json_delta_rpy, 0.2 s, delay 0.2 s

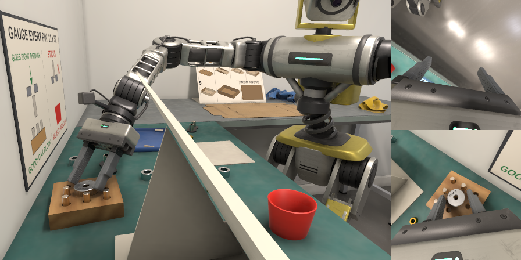R 680 -153 852, 65 25 -72, 36 -93 0, 52. L 303 463 960, 0 0 -100, 0 100 0, 110. Base. Camera 882 324 1096, -69 -67 -28, -70 71 3

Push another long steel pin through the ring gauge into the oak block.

{"right": {"position": {"x": -22.1, "y": -22.5, "z": 20.2}, "rotation": {"roll": -2.3, "pitch": 7.4, "yaw": -7.8}, "grip": 0.16}}
